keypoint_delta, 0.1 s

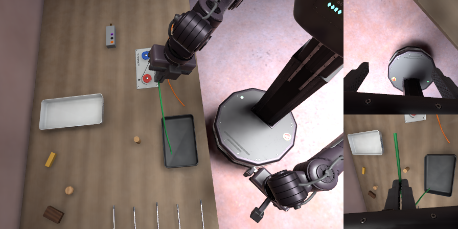R -87 599 302, -45 89 -4, 89 45 7, 3. L 214 787 2, 0 100 0, -68 0 73, 110. Base. Camera 1759, -8 95 30, 100 9 0

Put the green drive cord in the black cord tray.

R501504502504503499496499499 L500500500500500500500500500 B500500500
